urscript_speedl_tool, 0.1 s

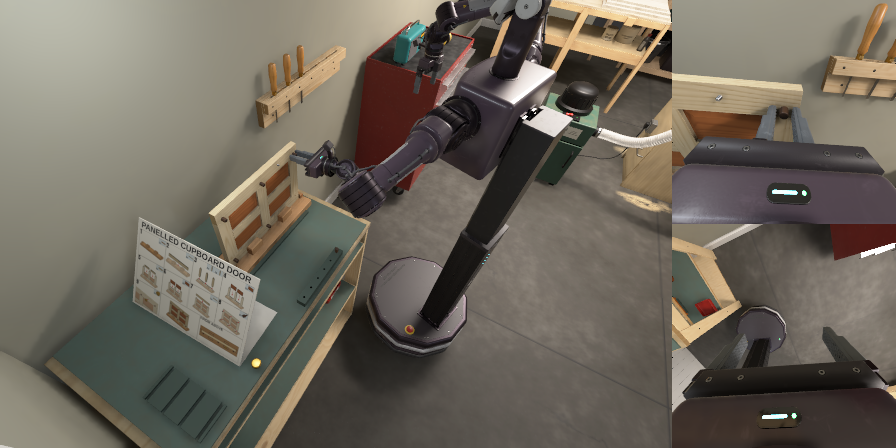R 410 720 1387, 0 100 0, 70 0 71, 110. L -101 775 960, -86 13 50, 50 0 86, 22. Base. Camera 1050, 4 76 64, 100 -5 0

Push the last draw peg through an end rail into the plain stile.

speedl(in_tool([0.000, 0.000, 0.000, 0.00, 0.00, 0.00]), a=5) # right
rq_move(0) # right
speedl(in_tool([0.010, -0.014, -0.086, 0.02, -0.09, 0.05]), a=5) # left
rq_move(204) # left
set_base([0.000, 0.000, 0.00])
